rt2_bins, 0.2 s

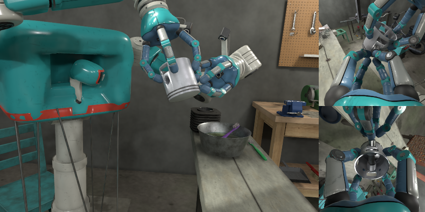R 549 20 297, 51 0 -86, 60 -71 36, 54, tips 0 -37 122, 37 0 122, 0 30 122, -30 0 122. L 566 81 273, 15 -97 -20, -69 -24 68, 9, tips 0 11 123, 11 0 123, 0 -12 123, -11 0 123. Camera 888 -312 331, -74 64 -21, 65 76 4

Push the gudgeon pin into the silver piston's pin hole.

0 128 128 128 128 128 128 176 128 128 128 128 128 128 128 128 128 128 128 128 128 126 128 128 128 128 236 128 128 128 128 128 128 128 128 128 128 128 128
